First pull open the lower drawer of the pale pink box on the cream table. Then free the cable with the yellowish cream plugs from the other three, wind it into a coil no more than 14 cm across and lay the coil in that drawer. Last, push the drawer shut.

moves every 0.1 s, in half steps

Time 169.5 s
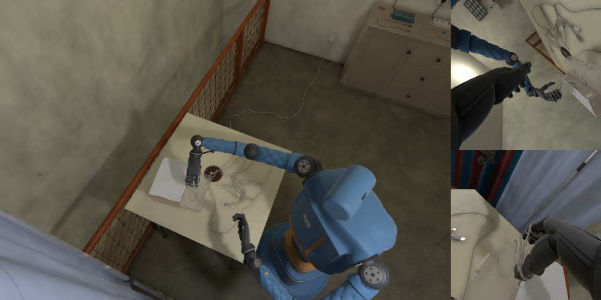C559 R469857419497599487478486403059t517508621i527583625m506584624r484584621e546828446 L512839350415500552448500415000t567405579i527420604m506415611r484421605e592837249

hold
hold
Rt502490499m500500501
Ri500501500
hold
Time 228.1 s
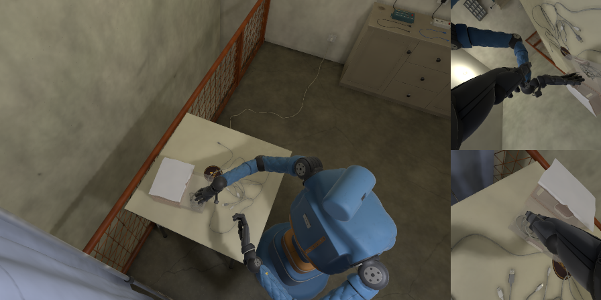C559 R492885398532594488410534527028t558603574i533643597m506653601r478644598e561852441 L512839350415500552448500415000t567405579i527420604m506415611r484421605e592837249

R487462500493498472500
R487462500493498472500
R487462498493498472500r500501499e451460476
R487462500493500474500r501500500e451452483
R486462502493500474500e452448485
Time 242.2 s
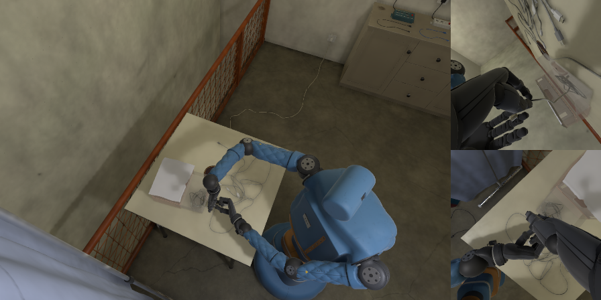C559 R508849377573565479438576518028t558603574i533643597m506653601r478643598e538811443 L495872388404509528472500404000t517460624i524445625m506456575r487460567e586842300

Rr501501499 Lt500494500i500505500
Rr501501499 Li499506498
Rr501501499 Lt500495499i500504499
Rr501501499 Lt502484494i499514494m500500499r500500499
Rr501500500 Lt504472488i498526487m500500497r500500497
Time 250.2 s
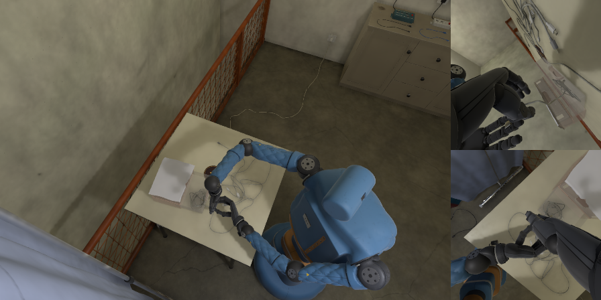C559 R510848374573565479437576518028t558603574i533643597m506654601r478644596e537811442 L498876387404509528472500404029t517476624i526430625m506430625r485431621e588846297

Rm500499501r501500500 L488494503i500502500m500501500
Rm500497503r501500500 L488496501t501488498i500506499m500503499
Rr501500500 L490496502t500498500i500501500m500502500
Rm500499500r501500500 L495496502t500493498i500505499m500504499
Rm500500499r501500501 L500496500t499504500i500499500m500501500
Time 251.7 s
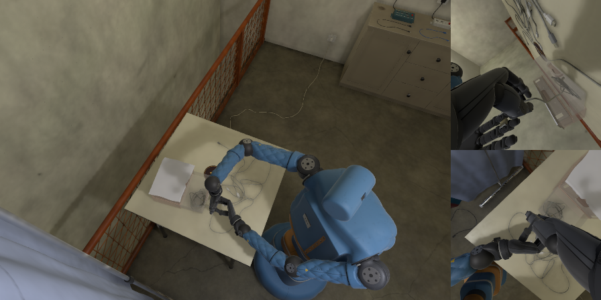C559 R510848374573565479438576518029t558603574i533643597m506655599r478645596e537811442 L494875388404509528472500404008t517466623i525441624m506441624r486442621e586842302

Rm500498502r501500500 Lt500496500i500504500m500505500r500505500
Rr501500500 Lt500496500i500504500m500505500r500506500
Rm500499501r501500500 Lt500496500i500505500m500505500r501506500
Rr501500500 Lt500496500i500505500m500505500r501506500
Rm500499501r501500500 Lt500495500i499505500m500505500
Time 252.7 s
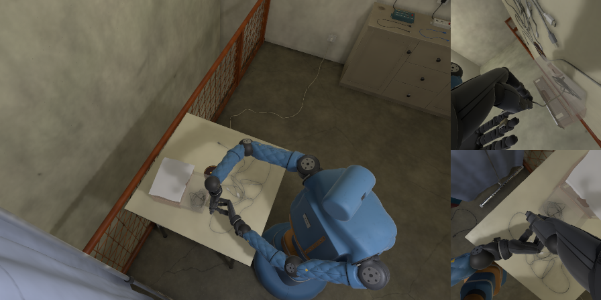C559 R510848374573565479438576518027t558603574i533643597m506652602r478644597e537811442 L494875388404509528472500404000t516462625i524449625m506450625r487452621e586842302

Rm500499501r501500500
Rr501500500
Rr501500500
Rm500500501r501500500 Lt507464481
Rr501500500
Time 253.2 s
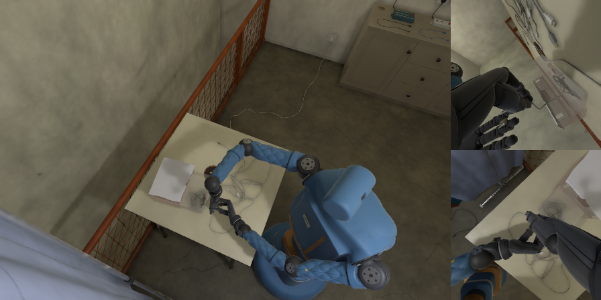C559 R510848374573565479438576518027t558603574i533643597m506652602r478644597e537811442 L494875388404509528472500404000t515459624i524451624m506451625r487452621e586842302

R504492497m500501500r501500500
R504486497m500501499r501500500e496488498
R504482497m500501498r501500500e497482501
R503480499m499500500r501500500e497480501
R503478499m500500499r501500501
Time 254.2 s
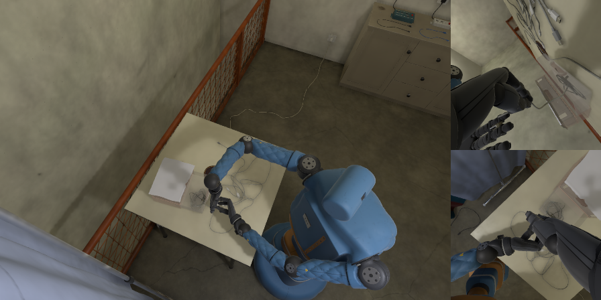C559 R511841374575563477439578516027t558603574i533643597m506652603r478648593e537806443 L494873389405507529471500404000t514458623i524452624m506450625r487451622e586842301

R500478500m500503496r502497505e495482496
Rm500502496r502495506 Lt508466482r500502499
R501486498m500502496r502495507
Rm500502495r502493508
Rr502493508
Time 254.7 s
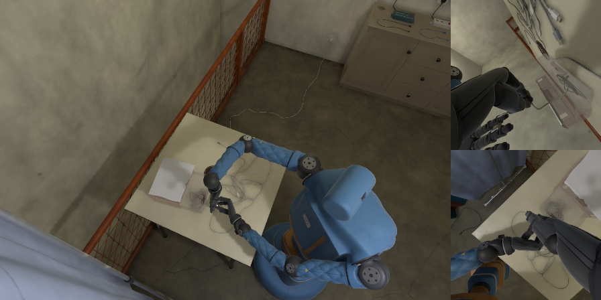C559 R510840374575562477440578516028t558603574i533643597m506654601r478646595e537804443 L494873389405507529471500404000t514458623i524452624m506450625r487450622e586842301

Rm500502494r502493508
Rm500501498r502494507
Rm500498503r502493507
Rm500497505r502493507
Rr502493508
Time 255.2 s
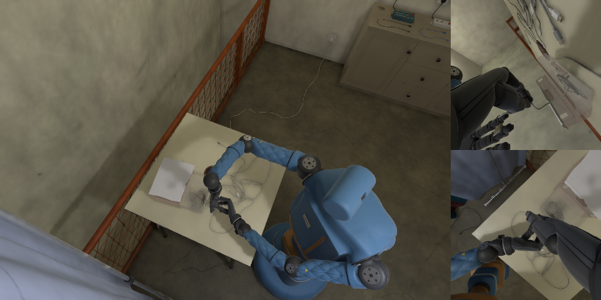C559 R510841374575562477440578516028t558603574i533643597m506653600r478646595e537804443 L495873389405507529471500404000t514458623i524452624m506450625r487450622e586842301

Rr502493508
Rr502493508
Rm500499502r502493507
Rr502493507
R498496495507502508500m500499502r502493507
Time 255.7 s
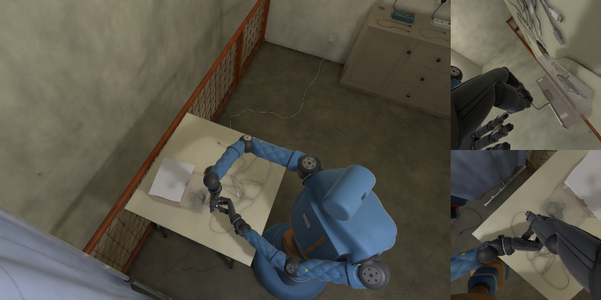C559 R510841374575562477440578516028t558603574i533643597m506652602r478645596e537804443 L495873389405507529471500404000t514458623i524452624m506450625r487450622e586842301

R493506488507506508500m500500501r502492508
R491512482508510506500m500501500r502493507
R489512481506510505500m500501499r502494506
R487510480506514505500m500497503r502495505
R486508478505518504500m500496504r502496504
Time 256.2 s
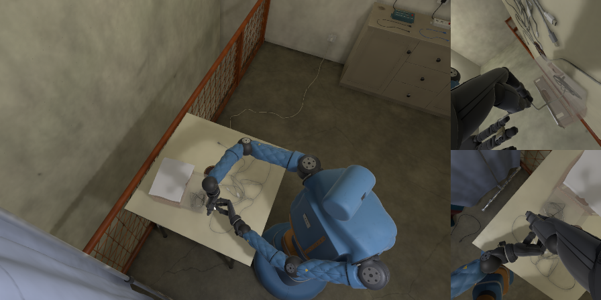C559 R506845369571564470440577523027t558603574i533643597m506651605r479640602e535806440 L494875388404508528472500404000t514458623i524452624m506450625r487452621e586842301

R487504476503520504500m500501498r502497502
R485500475504520502500r501498502
R485498475504520502500m500505493r501499501
R485498475501520503500m500504494r501500500
R486500478501520503500m500504494r501501499
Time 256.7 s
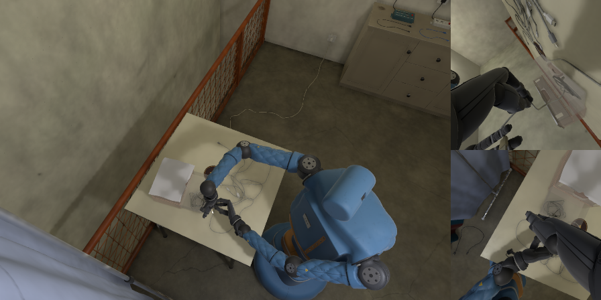C559 R501846362564565458445576535027t558603574i533643597m506651604r479639602e533806435 L494875388404509528472500404000t514458623i524452624m506450625r487452621e586842302

R486500480502520501500m500504494r501502499
R484500479502522501500m500503494r501502498
R486500480500522500500m500503494r501503497
R486502480500522500500m500500499r500504496
R486502482502522501500r500503497
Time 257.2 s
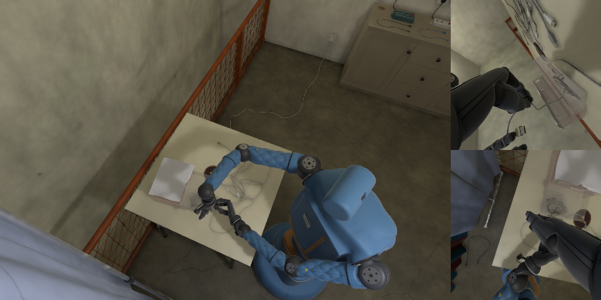C559 R496846356554565446454576546027t558603574i533643597m506651604r478644597e532807431 L494876388404509528472500404000t514457623i524452624m506450625r487452621e586842302

R486502482502522501500m500499500
R486500482499522502500m500499500
R493500488499514502500m500504495
R498498495m500505494
hold
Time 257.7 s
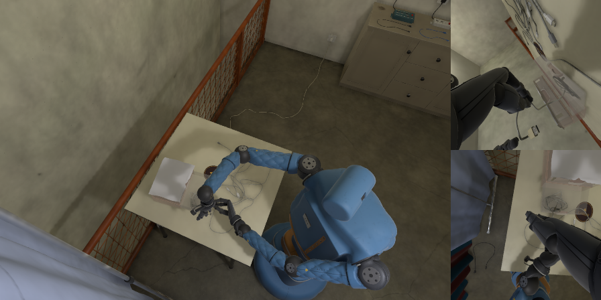C559 R493847353546565440460576551026t558603574i533643597m506650606r478644597e531808429 L494875388404509528472500404000t514457623i524452624m506450625r487452621e586842302

R503496499500500500500
hold
Rm500499500
hold
Rm500504495
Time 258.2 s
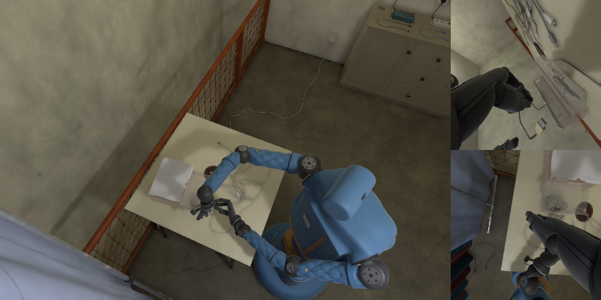C559 R493847353546565440460576551025t558603574i533643597m506647609r478644597e531807429 L494875388404509528472500404000t514457623i524452624m506450625r487452621e586842302

hold
hold
hold
Rm500499500
hold
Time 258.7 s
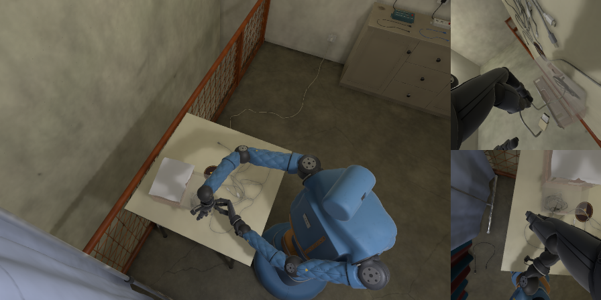C559 R493847353546565440460576551025t558603574i533643597m506648607r478644597e531807429 L494875388404509528472500404000t514457623i524452624m506450625r487452621e586842302

Rm500504495
Rm500506493
hold
hold
Rm500499500
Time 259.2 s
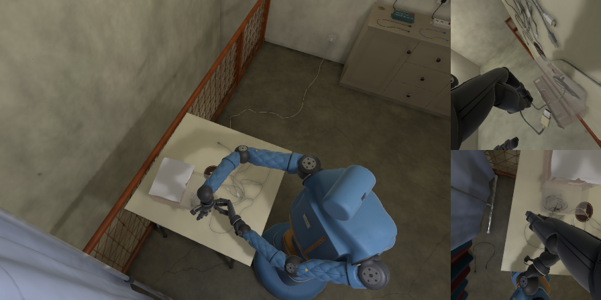C559 R493847353546565440460576551027t558603574i533643597m506650605r478644597e531807429 L494875388404509528472500404000t514457623i524452624m506450625r487452621e586842302

hold
hold
Rm500506493
hold
hold
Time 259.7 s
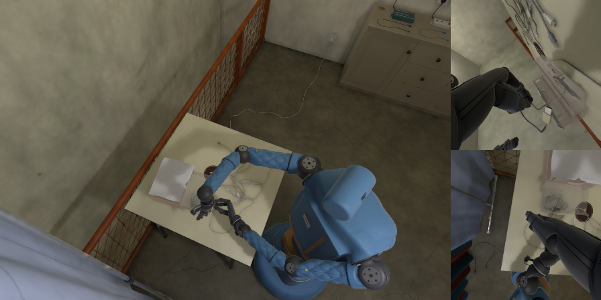C559 R493847353546565440460576551027t558603574i533643597m506650605r478644597e531807429 L494875388404509528472500404000t514457623i524452624m506450625r487452621e586842302

hold
Rm500499500
Rm500499500
hold
Rm500505494
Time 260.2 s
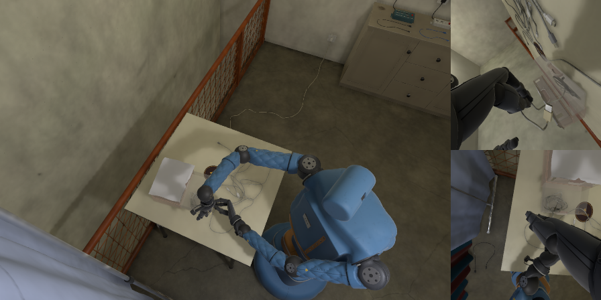C559 R493847353546565440460576551025t558603574i533643597m506647609r478644597e531807429 L494875388404509528472500404000t514457623i524452624m506450625r487452621e586842302

Rm500506493
hold
hold
Rm500499500
Rm500499500
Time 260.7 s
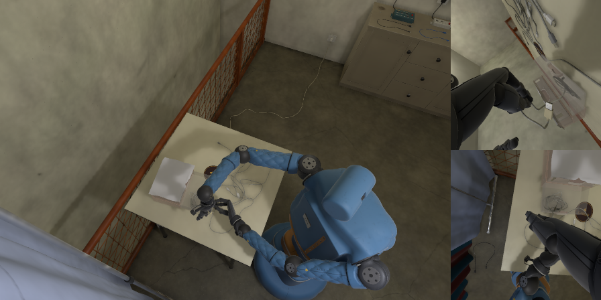C559 R493847353546565440460576551026t558603574i533643597m506648607r478644597e531807429 L494875388404509528472500404000t514457623i524452624m506450625r487452621e586842302

hold
Rm500506493
hold
hold
hold
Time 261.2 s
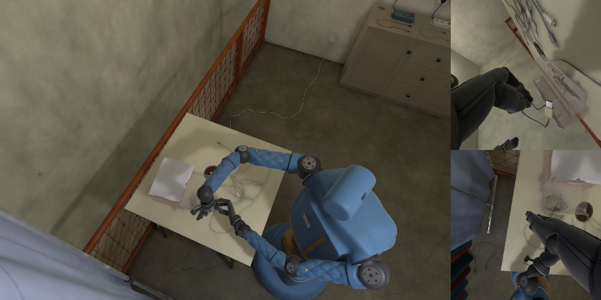C559 R493847353546565440460576551027t558603574i533643597m506650605r478644597e531807429 L494875388404509528472500404000t514457623i524452624m506450625r487452621e586842302

Rm500499500
hold
hold
Rm500505493
hold
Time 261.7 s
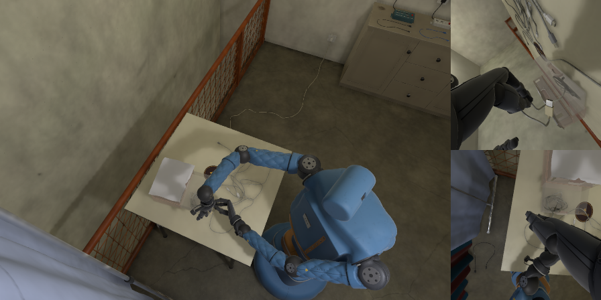C559 R493847353546565440460576551026t558603574i533643597m506648607r478644597e531807429 L494875388404509528472500404000t514457623i524452624m506450625r487452621e586842302

hold
hold
hold
hold
hold
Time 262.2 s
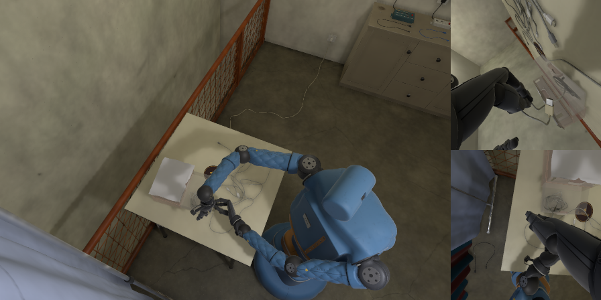C559 R493847353546565440460576551026t558603574i533643597m506650606r478644597e531807429 L494875388404509528472500404000t514457623i524452624m506450625r487452621e586842302

hold
Rt511492504i499496505m500502498r500498502
Rt523468520i498485515m500491507r502480514
Rt514438538i497475520m500476515r507430519
Rt479416544i497470520m500464517r508404486
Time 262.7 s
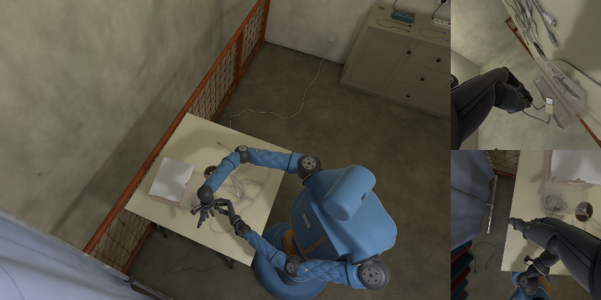C559 R493847353546565440460576551052t579559603i531623615m506632618r483594619e531807429 L494875388404509528472500404000t514457623i524452624m506450625r487452621e586842302

Rt445419530m500469510r506426452
Rt450445511i499488506
Rt469471499m500493501r500495478
Rt487487497r500499494
R503498499502500501500t491502500i500497501m500496500r500500498
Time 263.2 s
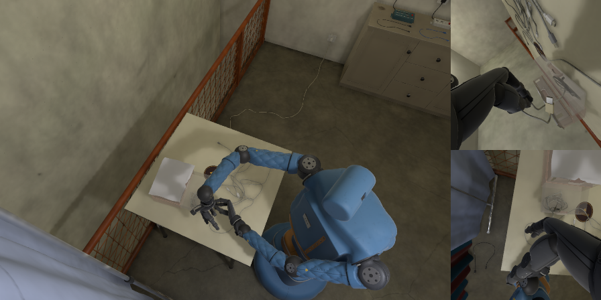C559 R493847353546565440460576551096t521488622i529606623m506607624r487540567e531807429 L494875388404509528472500404000t514457623i524452624m506450625r487452621e586842302

R501502503511498505500t495511501i499492501m500491500
R501504507521494508500t497514501i499488501m500488500e493484483
R500506509526492510500i499487500m500487500
R497508510527494513500t500505500i499488500m500488500
R497508510529494514500i499488500m500488500
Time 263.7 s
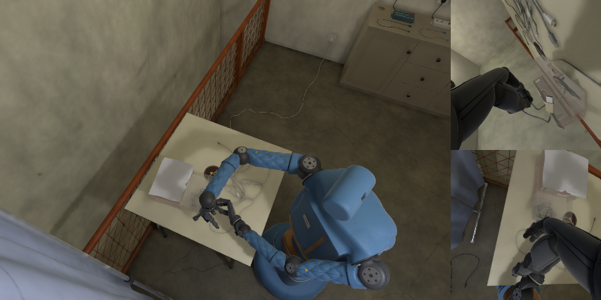C559 R492850356542580457451560563068t517504625i527587625m506589624r487540567e529804426 L494875388404509528472500404000t514457623i524452624m506450625r487452621e586842302

R499508511530492512500t500502498i499488500m500488500
R499510511528492511500t500509499i499488500m500488500
R497510510528492511500t500511500i499494500m500489500
R497510510530492512500t500512500i500495500m500495500e493482472
R497510510530492512500t500511500i500496500m500496500e493472472
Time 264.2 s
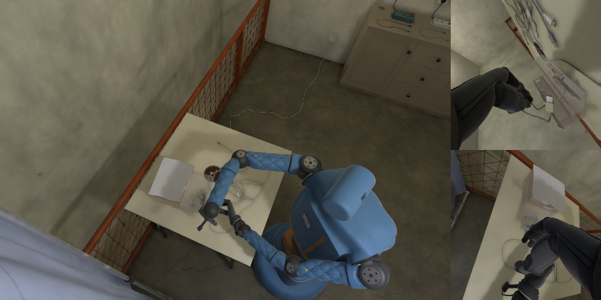C559 R490854361535592484440535572041t517516624i526574625m506574624r487540567e528801419 L494875388404509528472500404000t514457623i524452624m506450625r487452621e586842302

R499508511527494513500t500506499i500494499m500496499r500500499e493472472
R499510511527494513500t500499500i500499500m500498500r500500501e494474471
R497512510530492512500t500499500i500499500r500500501e495478464
R498512508530492512500t501512498i500495499m500496499r500500499e496480462
R500510509529492514500t500502500i500501500m500501500r500500499e498478463
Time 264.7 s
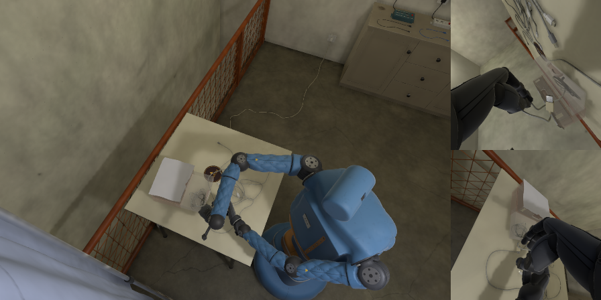C559 R488858365524596512433508573027t517525623i525568624m506569624r487540566e526794411 L494876388404509528472500404000t514457623i524452624m506450625r487452621e586842302

R499510511527492513500t500504500i500499500m500499500e499478462
R499512511528492511500t499496501i500504501m500502501r500500501e499484457
R499512511530494512500e500488453
R497512510530494512500i500502500e501500456
R497510510527492513500m500501500e501510462
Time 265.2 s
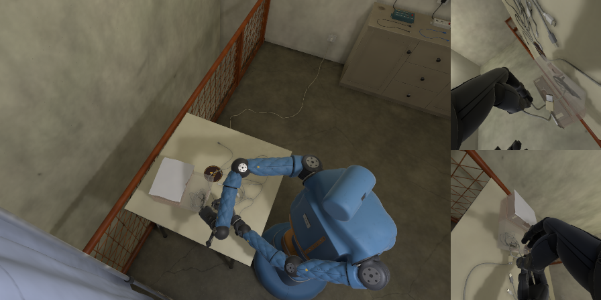C559 R487862369511592538428481567033t517522623i526572625m506571625r487540567e526790401 L494875388404509528472500404000t514457623i524452624m506450625r487452621e586842302

R501516512528492511500e501516465
R499514511528492511500
R500512509526494510500
R501510507522494511500
R503504504513496506500
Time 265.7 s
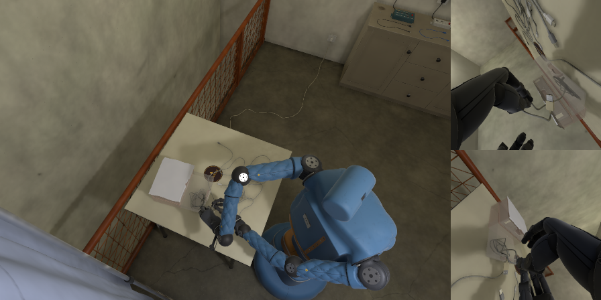C559 R485866372500581559427460556034t517522623i526572624m506572625r487540567e527794393 L494875388404509528472500404000t514457623i524452624m506450625r487452621e586842302

hold
hold
R503498499
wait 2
R504510502500502491500t500505500i500496500m500495500
R505522507503504481500
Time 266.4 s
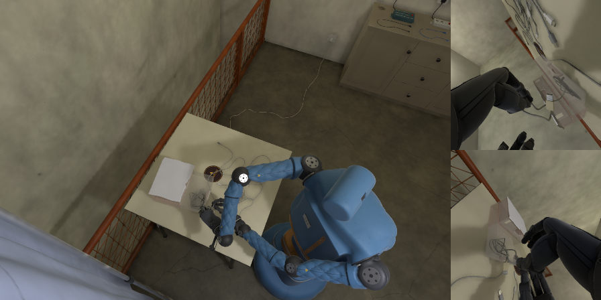C559 R486867373502581559427461556032t517522624i526571625m506571625r487540567e527795392 L494875388404509528472500404000t514457623i524452624m506450625r487452621e586842302

R505528509502506477500i500496500
R505526507502506479500t501507499i500497500m500497499r500500499
R507522508503504486500t500501500i500499500m500498500r500499500
R506516510501502494500t500504499i500497499m500497499r500500499
R506514510t501513496i499492498m500493498r500500497
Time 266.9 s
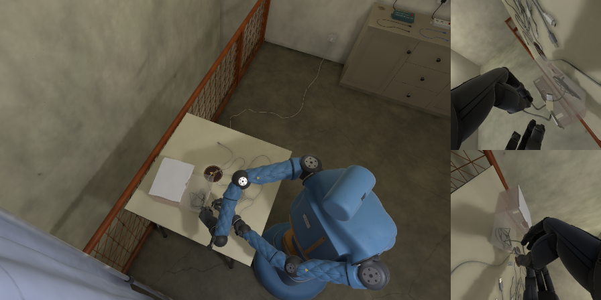C559 R487874375518578560424472558020t517529623i525566624m506565624r487540567e527801391 L494875388404509528472500404000t514457623i524452624m506450625r487452621e586842302

R505512512t500502500i500499500m500499500r500501500
R505512512t501506499i500497500m500497500r500500499
R506510510t499492502i500504501m500504501r500500502
R506504505m500503501
R504500502
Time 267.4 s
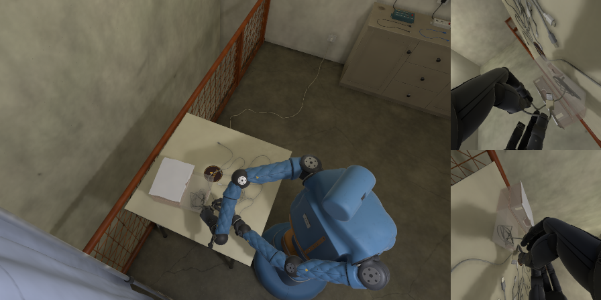C559 R488878378518578560424472558017t517531623i525564624m506564624r487540566e527803393 L494875388404509528472500404000t514457623i524452624m506450625r487452621e586842302

Rt500497501
Rt500502500i500499500m500498500
Rt500505500i500496500m500495500
Rt500505500
Rt500504500i500496500m500495500
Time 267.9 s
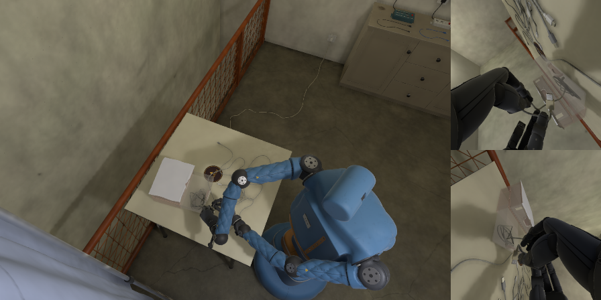C559 R488878378518578560424472558012t517532623i525562624m506561625r487540567e527803393 L494875388404509528472500404000t514457623i524452624m506450625r487452621e586842302

Rt500503500i500496500m500495500
Rt500504500i500496500m500495500
Ri500496500m500495500
Rt500504500i500496500m500495500
Rt500504500i500496500m500495500
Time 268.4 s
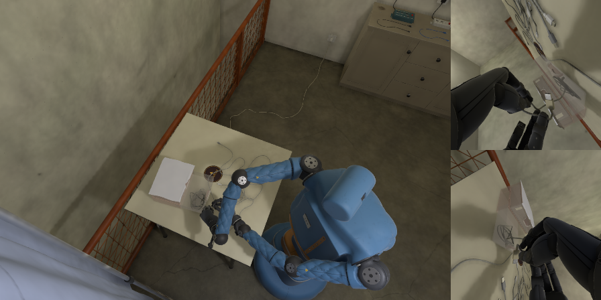C559 R488878378518578560424472558003t517536624i524557625m506555625r487540567e527803393 L494875388404509528472500404000t514457623i524452624m506450625r487452621e586842302

Rt500505500i500495500m500494500
Rt500506500i500495500m500494499
Rt500507500i499494500
Rt500505499i500495499m500497498
Rt502518494i499491497m500490495r500500499
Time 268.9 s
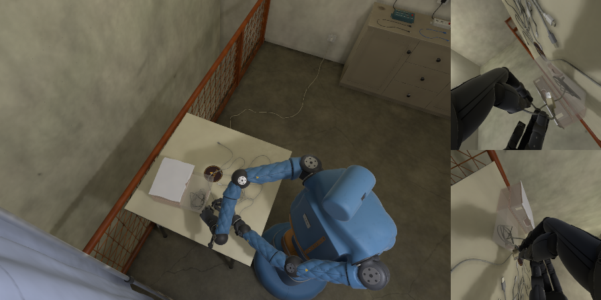C559 R488878378518578560424472558000t516538625i524552625m506552626r487540567e527803393 L494875388404509528472500404000t514457623i524452624m506450625r487452621e586842302

Rt504531487i499485494m500484491r500500497
Rt506540479i498480491m500479487
Rr500500497
Ri499484492r500500497
Rt508537481r500500497
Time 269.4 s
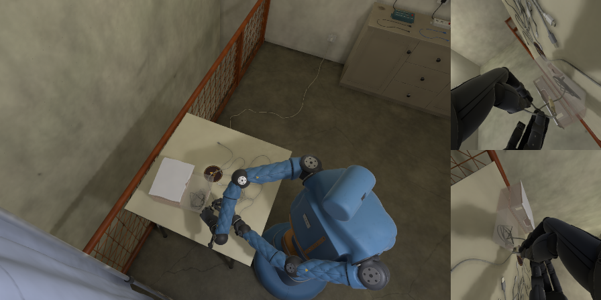C559 R488878378518578560424472558000t514541624i523546623m506550626r487540563e527803393 L494875388404509528472500404000t514457623i524452624m506450625r487452621e586842302

Rt508536481r500500497
Rm500481488r500500497
hold
Rr500501498
Rr500501498
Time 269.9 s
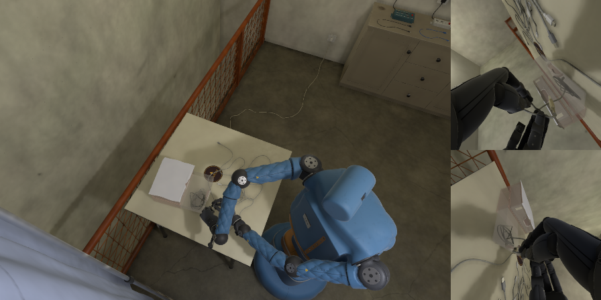C559 R488878378518578560424472558000t514542624i523546623m506550625r487541559e527803393 L494875388404509528472500404000t514457623i524452624m506450625r487452621e586842302

hold
Rr500501499 L504496500t506476489i499510495m500506496r500496500
L506496501t504496497i501495500m500493500r499492500
Rr500501499 L510496503t503511500i501486500m500488499r499489500
L510496503t503514500i501485500m500488500r499487500
